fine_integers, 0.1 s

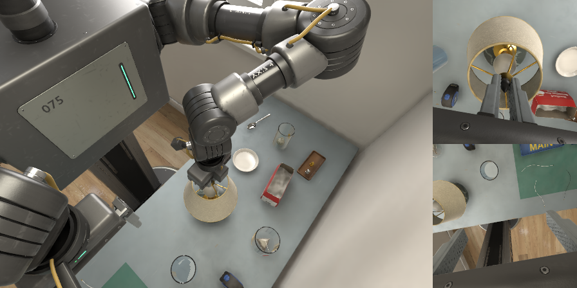R 349 -168 439, 0 0 -100, 0 -100 0, 110. L 347 90 238, 0 0 -100, 1 100 0, 13. Base. Camera 506 -93 840, -31 40 -86, 78 63 1
34884,-16783,43891,-31394,3,-26,11000,34662,8976,23795,-117,-31389,44,1302,0,0,0

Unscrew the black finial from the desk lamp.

34870,-16788,43875,-31395,2,-24,11000,34676,8964,23879,8693,-30198,-82,859,-1,0,-2
